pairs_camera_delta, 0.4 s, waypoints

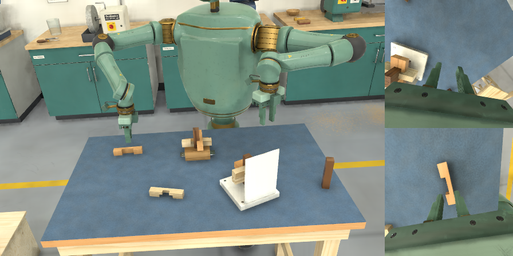R -262 40 1352, -1 86 51, -5 -51 86, 25. L 274 -30 1201, 7 86 51, 85 -31 42, 34. Base. Camera 785, -6 -86 -51

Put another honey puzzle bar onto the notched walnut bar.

R: position x=+4 y=+40 z=+28 rotation rx=-0.4 ry=-0.3 rz=-0.3 | L: position x=+0 y=+1 z=+0 rotation rx=+0.0 ry=+0.0 rz=-0.1 | base forward=+0 left=+0 turn_left=+0.0
